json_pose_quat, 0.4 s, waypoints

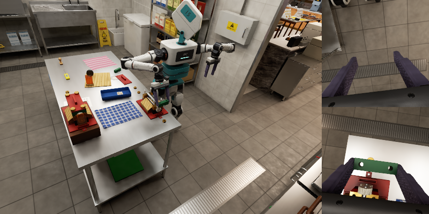R 456 -425 191, 38 4 -92, 0 -100 -4, 88. L 373 125 266, 0 0 -100, -1 100 0, 80. Base. Camera 1281 -1080 1005, -61 47 -63, 54 83 10
{"right": {"position": [0.456, -0.425, 0.191], "rotation": [0.021, -0.980, 0.003, -0.196], "gripper": 0.088}, "left": {"position": [0.373, 0.125, 0.266], "rotation": [0.001, 0.004, -1.000, 0.001], "gripper": 0.080}, "base": [0.000, 0.000, 0.000]}

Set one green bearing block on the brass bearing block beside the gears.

{"right": {"position": [0.455, -0.425, 0.193], "gripper": 0.078}, "left": {"position": [0.372, 0.125, 0.266], "rotation": [0.002, 0.004, -1.000, 0.001]}, "base": [-0.072, 0.000, -0.004]}
